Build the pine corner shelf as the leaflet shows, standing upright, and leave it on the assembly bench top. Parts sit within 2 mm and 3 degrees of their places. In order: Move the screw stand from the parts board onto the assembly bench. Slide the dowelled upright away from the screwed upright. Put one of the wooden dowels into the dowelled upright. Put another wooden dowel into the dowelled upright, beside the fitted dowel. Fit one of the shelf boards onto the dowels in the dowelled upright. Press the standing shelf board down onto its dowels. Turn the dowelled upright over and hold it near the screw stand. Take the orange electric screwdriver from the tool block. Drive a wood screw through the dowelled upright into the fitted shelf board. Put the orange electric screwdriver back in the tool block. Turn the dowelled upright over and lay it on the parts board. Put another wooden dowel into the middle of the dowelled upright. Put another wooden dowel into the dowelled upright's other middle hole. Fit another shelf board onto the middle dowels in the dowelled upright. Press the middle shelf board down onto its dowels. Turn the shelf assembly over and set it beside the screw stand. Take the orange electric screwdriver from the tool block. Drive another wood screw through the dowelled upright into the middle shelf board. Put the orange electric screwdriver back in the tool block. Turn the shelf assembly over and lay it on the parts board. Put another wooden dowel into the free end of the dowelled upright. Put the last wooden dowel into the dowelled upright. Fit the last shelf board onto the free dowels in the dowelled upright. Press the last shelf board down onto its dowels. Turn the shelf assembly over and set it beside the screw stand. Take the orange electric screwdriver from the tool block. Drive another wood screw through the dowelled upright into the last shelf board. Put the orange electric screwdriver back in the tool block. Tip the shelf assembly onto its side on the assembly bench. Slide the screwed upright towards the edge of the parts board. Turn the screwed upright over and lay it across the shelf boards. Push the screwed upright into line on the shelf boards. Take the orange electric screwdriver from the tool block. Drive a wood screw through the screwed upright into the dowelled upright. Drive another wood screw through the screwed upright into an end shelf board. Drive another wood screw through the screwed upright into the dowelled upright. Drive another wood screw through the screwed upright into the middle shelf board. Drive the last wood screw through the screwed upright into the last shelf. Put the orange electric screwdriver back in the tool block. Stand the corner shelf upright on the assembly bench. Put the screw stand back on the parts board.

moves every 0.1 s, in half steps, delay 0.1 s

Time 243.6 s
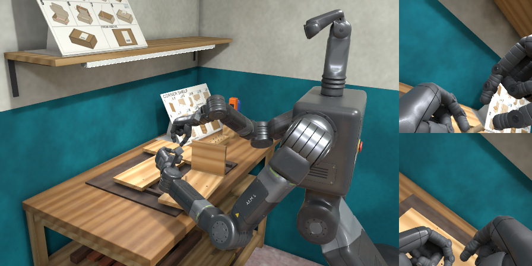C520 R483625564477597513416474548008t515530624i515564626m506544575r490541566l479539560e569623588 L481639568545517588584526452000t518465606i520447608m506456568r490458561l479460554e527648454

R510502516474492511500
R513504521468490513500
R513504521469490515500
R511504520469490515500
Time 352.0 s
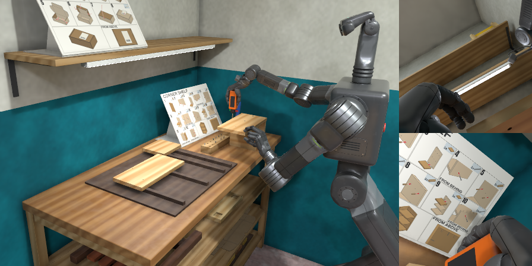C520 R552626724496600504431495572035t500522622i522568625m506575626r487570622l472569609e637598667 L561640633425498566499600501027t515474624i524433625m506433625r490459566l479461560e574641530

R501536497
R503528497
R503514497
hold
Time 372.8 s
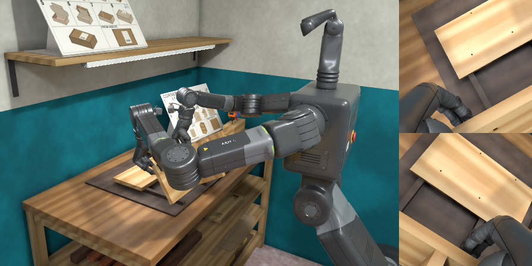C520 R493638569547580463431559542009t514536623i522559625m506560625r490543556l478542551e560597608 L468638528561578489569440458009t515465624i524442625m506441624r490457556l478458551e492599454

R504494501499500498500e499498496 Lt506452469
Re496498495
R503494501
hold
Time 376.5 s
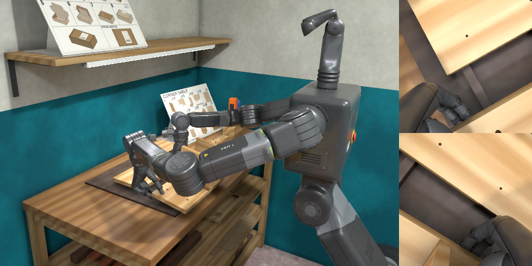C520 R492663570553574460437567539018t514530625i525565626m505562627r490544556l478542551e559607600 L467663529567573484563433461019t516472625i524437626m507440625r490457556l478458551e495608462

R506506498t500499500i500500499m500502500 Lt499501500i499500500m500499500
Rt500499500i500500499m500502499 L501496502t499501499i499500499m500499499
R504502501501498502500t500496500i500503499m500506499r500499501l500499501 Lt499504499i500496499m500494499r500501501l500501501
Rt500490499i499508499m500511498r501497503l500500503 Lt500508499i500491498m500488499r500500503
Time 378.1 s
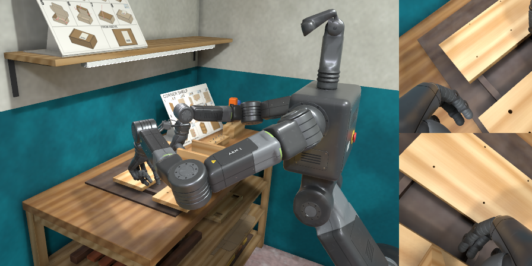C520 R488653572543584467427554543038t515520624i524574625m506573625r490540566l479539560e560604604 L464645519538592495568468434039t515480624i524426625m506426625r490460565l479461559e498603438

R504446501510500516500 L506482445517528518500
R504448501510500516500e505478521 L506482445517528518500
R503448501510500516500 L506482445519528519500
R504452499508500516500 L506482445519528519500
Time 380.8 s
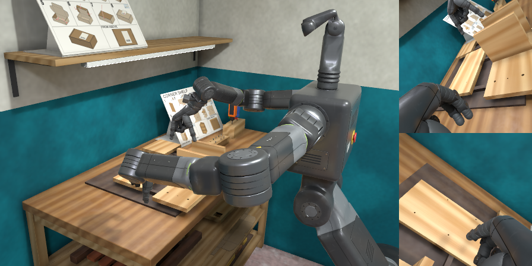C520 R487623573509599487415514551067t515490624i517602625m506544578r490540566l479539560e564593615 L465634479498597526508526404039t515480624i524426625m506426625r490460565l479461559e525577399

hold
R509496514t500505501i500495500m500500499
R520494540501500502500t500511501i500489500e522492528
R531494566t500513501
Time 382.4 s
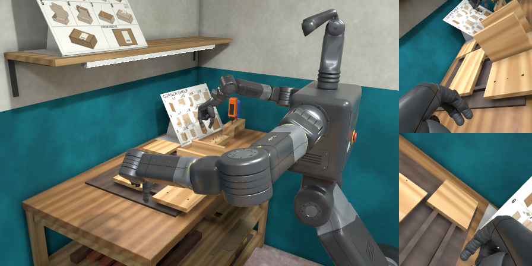C520 R513629633504600493414507550011t515528624i516565625m506544574r490540566l479539560e608595642 L465634479498597526508526404039t515480624i524426625m506426625r490460565l479461559e525577399

R545524601503500503500t500502500i499500500m500499500r500501500l500500499
R545528599505500502500m500499500r500500501l500499500e555492506
R545530601i499505501m500500501r500500501l500500501
R545536599503500503500
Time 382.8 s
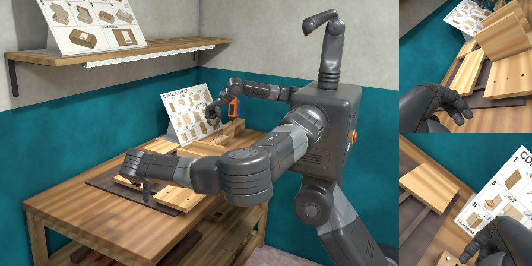C520 R523635654502600496414504550006t515531624i515561625m506543574r490540566l479539559e621594644 L465634480498597526508526404039t515480624i524426625m506426625r490460565l479461559e525577399

R543540595503500503500
R541546588503500503500
R535552579503500503500m500500499
R526556557
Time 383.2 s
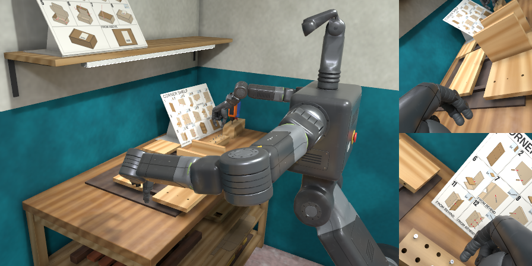C520 R531643674501600498413501550008t515530624i515563625m506544575r490540566l478539560e628595644 L465634480498597526508526404039t515480624i524426625m506426625r490460565l479461559e525577399

R513554532503500501500
R504540511
R503520501
hold
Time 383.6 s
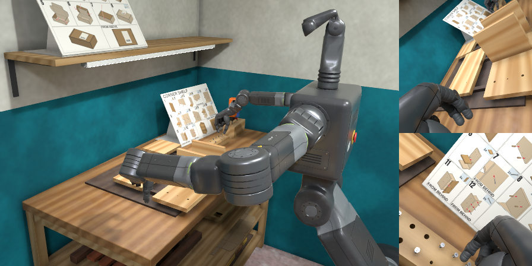C520 R535654683500600499413500550008t515530624i515563625m506544574r490540566l479539560e629598643 L465634480498597526508526404039t515480624i524426625m506426625r490460565l479461559e525577399

hold
R500498500
R500506500
R500522500502500499500
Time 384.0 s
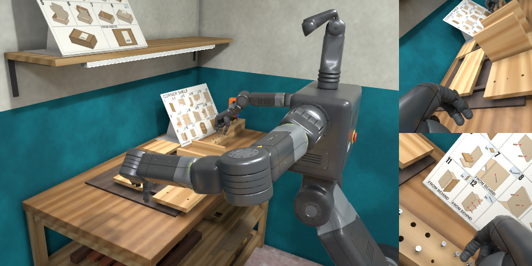C520 R535655683500600500413500550008t515530624i515563625m506544574r490540566l479539560e629598643 L465634480498597526508526404039t515480624i524426625m506426625r490460565l479461559e525577399

R500532500
R499532498
R500522500
hold
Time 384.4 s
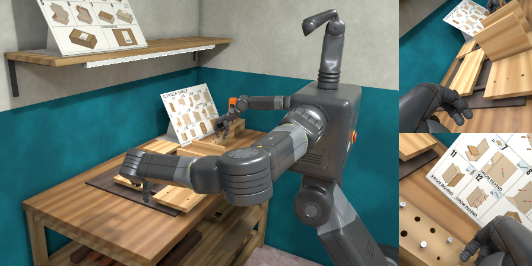C520 R535661682500600500413500550008t515530624i515563625m506544574r490540566l479539560e628600643 L465634480498597526508526404039t515480624i524426625m506426625r490460565l479461559e525577399

hold
hold
R500498500
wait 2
R497498499
hold
R500500500
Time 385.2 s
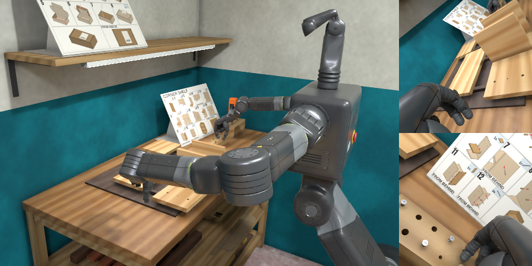C520 R535662683500600500413500550008t515530624i515563625m506544574r490540566l479539560e628601643 L465634480498597526508526404039t515480624i524426625m506426625r490460565l479461559e525577399

hold
Rt500503500i500497500
Rt500505500i501495500
Rt500505500i501495500
Rt500505500i501495500
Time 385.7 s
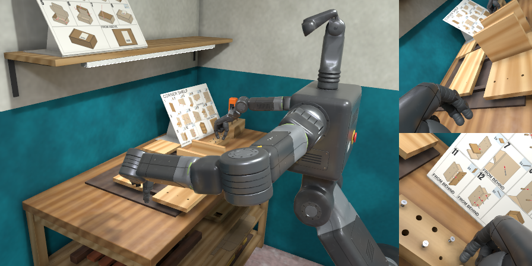C520 R534662683500600500413500550005t515532625i515561626m506544574r490540566l479539560e628601643 L465634480498597526508526404039t515480624i524426625m506426625r490460565l479461559e525577399

Rt500505500i500495500
Rt500505500i500495500
Rt500502499i500498499
Rt500506498i501494498m500500499r500500499l500500498
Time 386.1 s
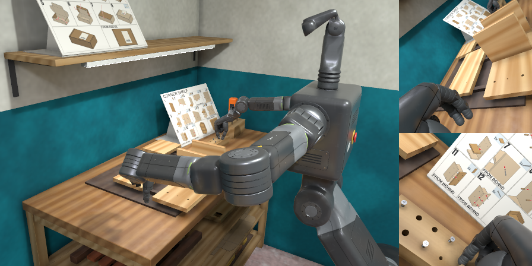C520 R534662682500600500413500550000t515537625i516557626m506544574r490540566l479539560e628601643 L465634480498597526508526404039t515480624i524426625m506426625r490460565l479461559e525577399

Rt501510496i502490496m500500497r500500497l501500497
Rt501512496i502489496
Ri502488496m500500497r500500497l501501497
Rm500500497r500500497
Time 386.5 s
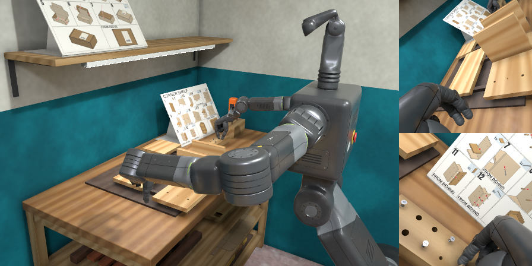C520 R534662683500600500413500550000t515538624i516556626m506544572r490540564l479539558e628601643 L465634480498597526508526404039t515480624i524426625m506426625r490460565l479461559e525577399

Rm500500497r500500497l501500498
Rm500500497r500500497l500500498
hold
Rm500500497r500501497l500500498
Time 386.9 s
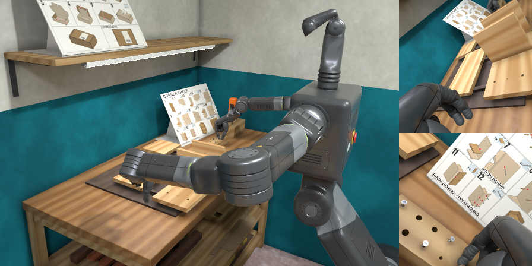C520 R534662682500600500413500550000t515538624i516555626m506544568r490540561l479540555e628601643 L465634480498597526508526404039t515480624i524426625m506426625r490460565l479461559e525577399

hold
Rm500500497r500501498l500501498
hold
Rt502512496m500501498r500501498
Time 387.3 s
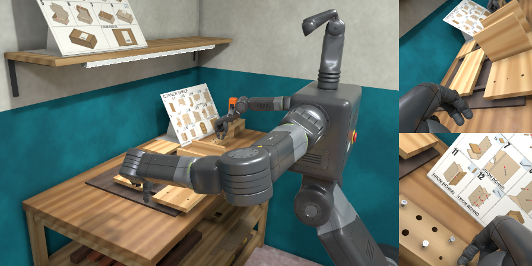C520 R534662682500600500413500550000t515538624i516555626m506544565r490541558l479540553e628601643 L465634480498597526508526404039t515480624i524426625m506426625r490460565l479461559e525577399

R500494500
R502470499m500501499r499501499l500501499
R501442497500498500500e507472508
R495418485500492500500
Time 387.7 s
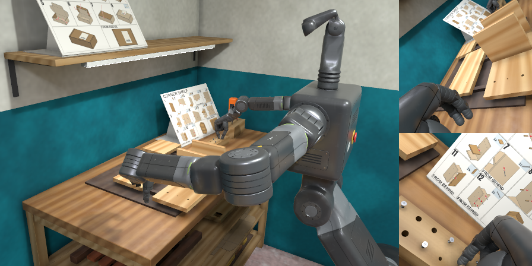C520 R534660682500600500413500550000t515538624i516555626m506545563r490542556l478541552e628600643 L465634480498597526508526404039t515480624i524426625m506426625r490460565l479461559e525577399

R486410467500486500500m500500499r500501499
R479412444500484500500
R473420429499482498500
R468430418499482498500
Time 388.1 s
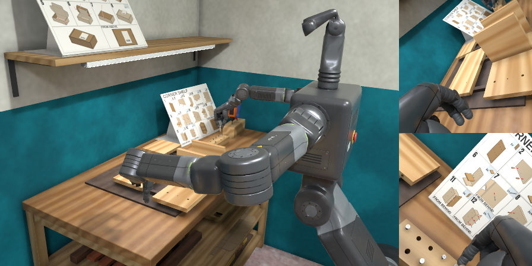C520 R532642676500600501410499543000t515538624i516555626m507545563r490542556l478542551e629594644 L465634480498597526508526404039t515480624i524426625m506426625r490460565l479461559e525577399

R463438411498482501500
R461446405498482501500
R463452405498482501500
R462456403500482500500e462490500
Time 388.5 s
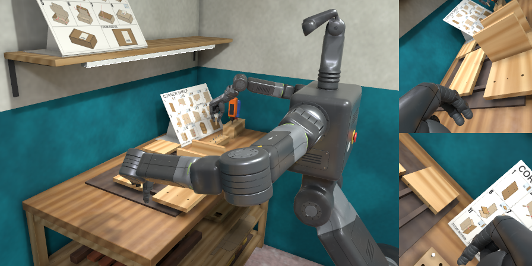C520 R525629658500600500405500531000t515538624i516555626m507545563r490543556l478542551e625592645 L465634480498597526508526404039t515480624i524426625m506426625r490460565l479461559e525577399

R462460403500482500500
R462466401500482500500
R462470401498482501500
R461472399497484499500
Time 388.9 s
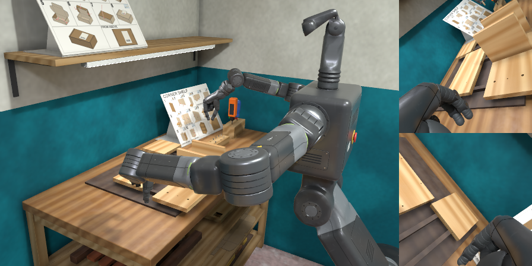C520 R516621637500600501402500518000t515538624i516555626m507545563r490543556l478542551e616591644 L465634480498597526508526404039t515480624i524426625m506426625r490460565l479461559e525577399

R459476398499482498500
R459480398500482500500e433494483
R461482397498482501500
R463486398498482501500
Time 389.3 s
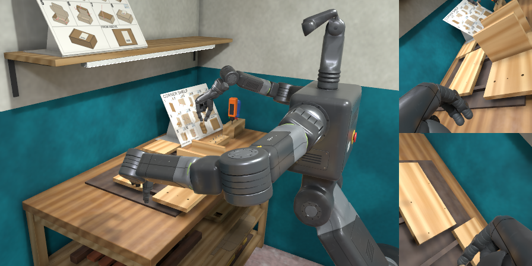C520 R507616615500600500400500505000t515538624i516555626m507545563r490543556l478542551e602590641 L465634479498597526508526404039t515480624i524426625m506426625r490460565l479461559e525577399

R460490395498482501500
R461494397500482500500
R461498397500482500500
R461502397501484502500e430496456
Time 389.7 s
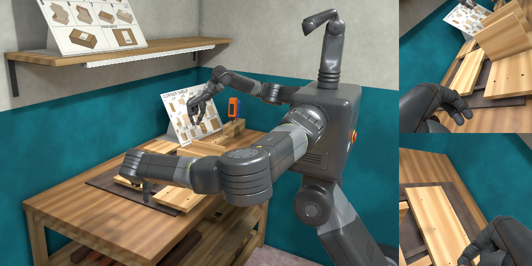C520 R499614593501600500400501492000t515538624i516555626m507545563r490543556l478542551e586590635 L465634479498597526508526404039t515480624i524426625m506426625r490460565l479461559e525577399

R461506397499484503500
R462512397500482500500
R463518398500482500500
R464526400499482503500
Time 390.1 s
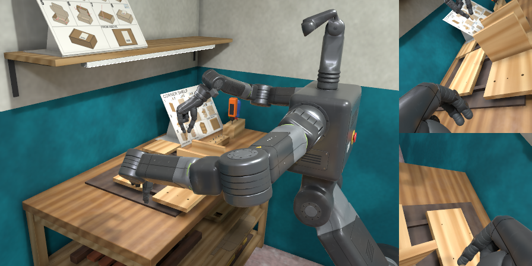C520 R490616571501600500402501479000t515538624i516555626m507545563r490543556l478542551e572590624 L465634479498597526508526404039t515480624i524426625m506426625r490460565l479461559e525577399

R464536402499482503500
R466548408500484500500
R468558414500482500500e458520434
R472570425499482503500e472528442
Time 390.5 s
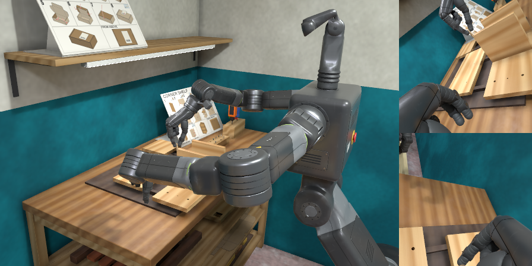C520 R482624550501600500406501467000t515538624i516555626m507545563r490543556l478542551e561594611 L465634479498597526508526404039t515480624i524426625m506426625r490460565l479461559e525577399

R479582438499482503500e480536448
R484588455498484501500
R490588472498486501500
R497576486499490503500
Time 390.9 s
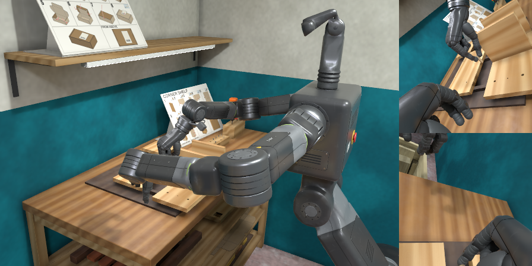C520 R476640536501600500411501455000t515538624i516555626m507545563r490543556l478542551e556601600 L465634479498597526508526404039t515480624i524426625m506426625r490460565l479461559e525577399

R501556496501492502500
R503530501
R503508501
hold
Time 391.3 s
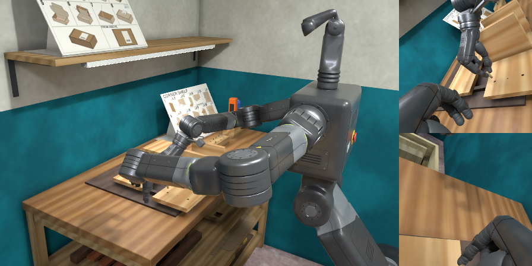C520 R476653534501600500414501450000t515538624i516555626m507545563r490543556l478542551e557607597 L465634480498597526508526404039t515480624i524426625m506426625r490460565l479461559e525577399

R503498501
hold
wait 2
R505496502
hold
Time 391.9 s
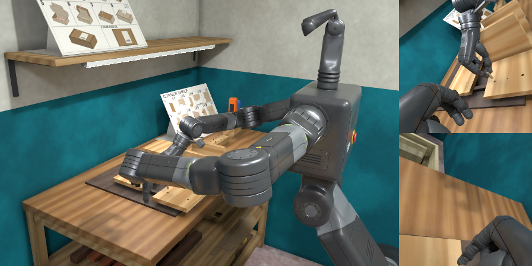C520 R476653534500600500413500450000t515538624i516555626m507545563r490543556l478542551e557607597 L465634479498597526508526404039t515480624i524426625m506426625r490460565l479461559e525577399

hold
hold
R501506502498500505500
R501514502494500508500t503511496
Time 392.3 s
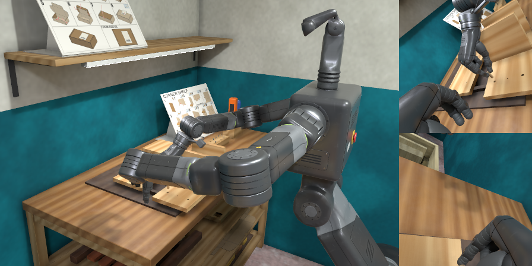C520 R476653535500600500413500450000t515538624i516555626m507545563r490543556l478542551e557607597 L465634479498597526508526404039t515480624i524426625m506426625r490460565l479461559e525577399

R503520501494500508500
R502516499
R502516499
R501514502
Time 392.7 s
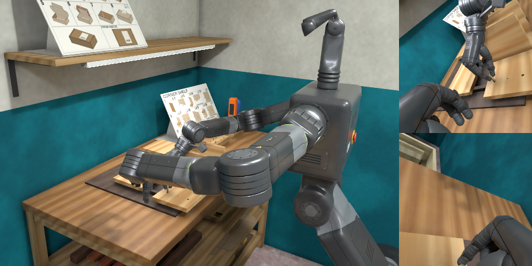C520 R476657535496600497414495450000t516538624i516555626m507545563r490543556l478542551e560611598 L465634480498597526508526404039t515480624i524426625m506426625r490460565l479461559e525577399

R503510501
hold
hold
hold
R501498502500500500500
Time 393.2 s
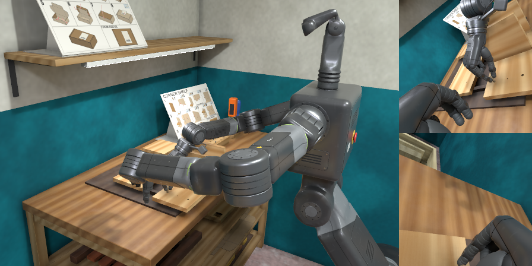C520 R476658534495600497414494450000t517537624i516554625m507545562r490543556l478542551e560612598 L465634479498597526508526404039t515480624i524426625m506426625r490460565l479461559e525577399

Rt500511497
hold
hold
R503498501
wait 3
Rt500508497i501492497
Rt500502499i500498499
Rt500499500i500501500
Rt500499500i500501500
Rt500498500i500502500
Rt500498500i500502500
Rt500494500i499507500m500500502r500499502l500499501
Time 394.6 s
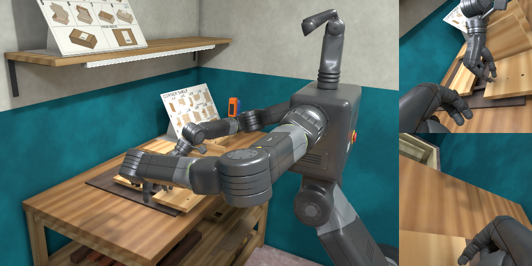C520 R476659534495600497414494450001t516535625i516557626m507545562r490543556l478542551e560612598 L465634479498597526508526404039t515480624i524426625m506426625r490460565l479461559e525577399

Rt499495500m500499505r500499504l501498503
Rt499497500m500497506r500498508l501497504
Rm500500505r500499506l501499505
Rm500500502
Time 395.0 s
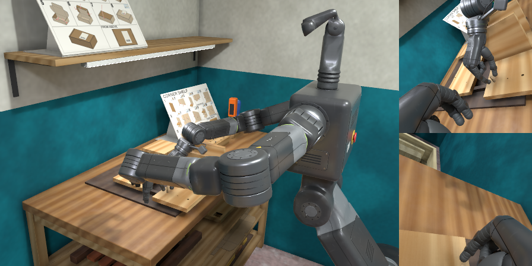C520 R476659535495600497414494450008t516530625i515563626m507543568r490541561l479539554e560612598 L465634479498597526508526404039t515480624i524426625m506426625r490460565l479461559e525577399

Rm500500502r500500502l500499503
Rm500500502r500500502l500500502
Rr500500502l500500502
Rm500500502
R503492501m500500502
R503472501500502500500m499500502
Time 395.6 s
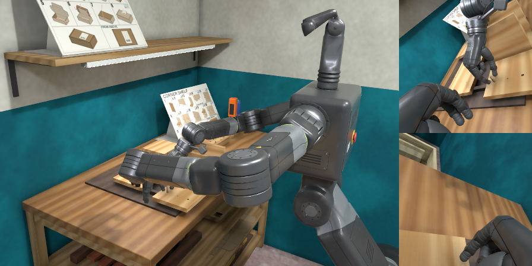C520 R476659534495600497414494450008t515530625i515563626m507544571r490541565l478539559e560612598 L465634479498597526508526404039t515480624i524426625m506426625r490460565l479461559e525577399

R501446504500504500500m499500502
R504422511500508500500m500500502
R510410522500514500500
R517404538499516498500
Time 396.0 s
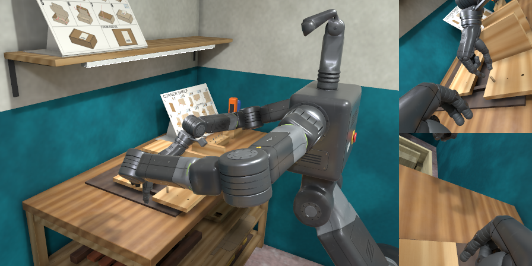C520 R476649535495600497412494453008t515530625i515563626m506543573r490541566l478539559e559608600 L465634479498597526508526404039t515480624i524426625m506426625r490460565l479461559e525577399

R524410553499516498500
R530422568499516498500e518458553
R535432579500516500500
R538446586499516498500
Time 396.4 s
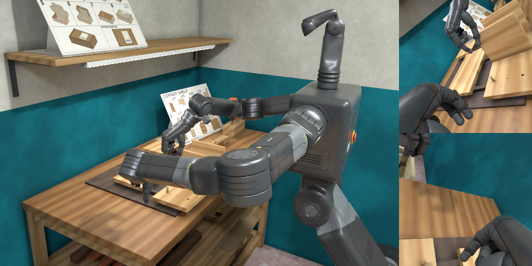C520 R480631546495600497407495463008t515530625i515563626m507543574r490541566l478539559e561600609 L465634479498597526508526404039t515480624i524426625m506426625r490460565l479461559e525577399

R540456592499518498500
R541466596501516497500
R541474596501516497500
R542480598499516498500
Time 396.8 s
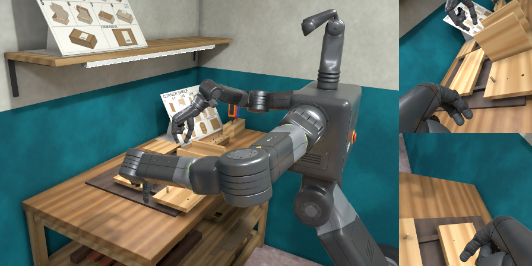C520 R488621564496600498403495475008t515530625i515563626m507543574r490541566l478539559e571596622 L465634480498597526508526404039t515480624i524426625m506426625r490460565l479461559e525577399

R543484600499516498500
R543490600499516498500
R543494601502516499500e567490542
R543498600502516499500e568492538
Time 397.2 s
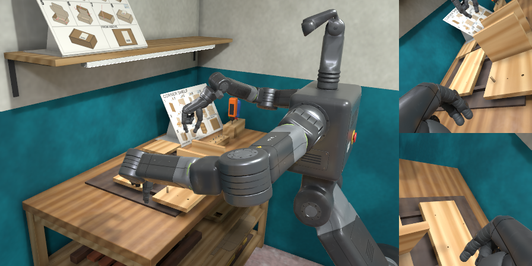C520 R496618585496600498401496487008t515530625i515563626m507543574r490541566l478539559e584595632 L465634480498597526508526404039t515480624i524426625m506426625r490460565l479461559e525577399

R543500601499518498500e569492534
R543506600499518498500e569496529
R543508600500516500500
R543512600502516499500
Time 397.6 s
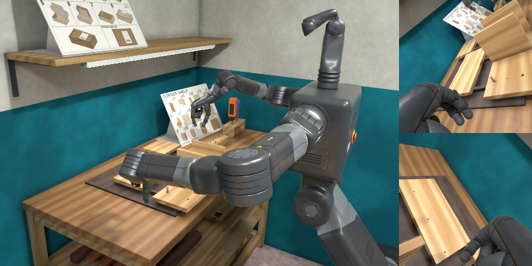C520 R505618606497600498400497500008t515530625i515563626m507543574r490541566l478539559e599593640 L465634479498597526508526404039t515480624i524426625m506426625r490460565l479461559e525577399

R543512600499516498500
R543516600499516498500
R540518598500516500500
R541520600502518499500
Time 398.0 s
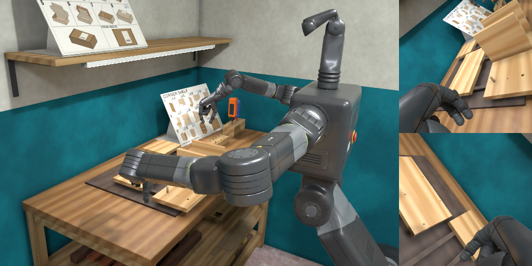C520 R514621627497600499401498511008t515530625i515563626m507543574r490541566l478539559e613593644 L465634479498597526508526404039t515480624i524426625m506426625r490460565l479461559e525577399

R542522598501518497500
R542526598499518498500e544492504
R540528598500516500500e543492502
R541532596502516499500e536496500
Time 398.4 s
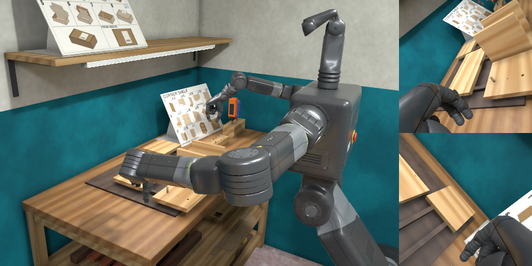C520 R522626648498600499403499524008t515530625i515563626m507543574r490541566l478539559e624593645 L465634480498597526508526404039t515480624i524426625m506426625r490460565l479461559e525577399

R541536594502516499500e530498500
R538540593499516498500e523502499
R537544591499518498500
R537548589500518500500
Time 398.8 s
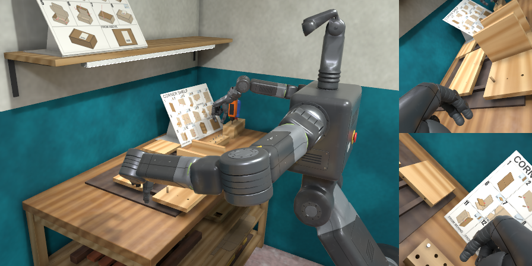C520 R530634668499600499406499534008t515530625i515563626m507543574r490541566l478539559e630592645 L465634480498597526508526404039t515480624i524426625m506426625r490460565l479461559e525577399

R535554583502516499500
R530560570502516499500
R522564552502514499500
R512560530500510500500
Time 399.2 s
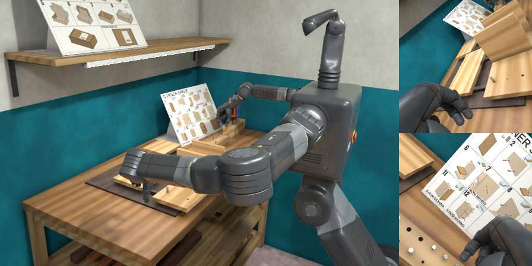C520 R537646685500600499411500546008t515530625i515563626m507543574r490541566l478539559e631595644 L465634480498597526508526404039t515480624i524426625m506426625r490460565l479461559e525577399

R504546511
R503526501502502499500
hold
hold
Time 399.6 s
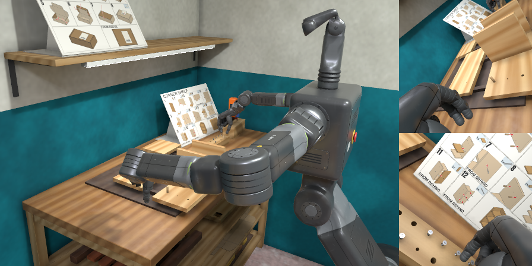C520 R539656689500600499413500550008t515530625i515563626m507543574r490541566l478539559e630598643 L465634480498597526508526404039t515480624i524426625m506426625r490460565l479461559e525577399

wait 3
R500498500
hold
hold
R497514499
R497528499
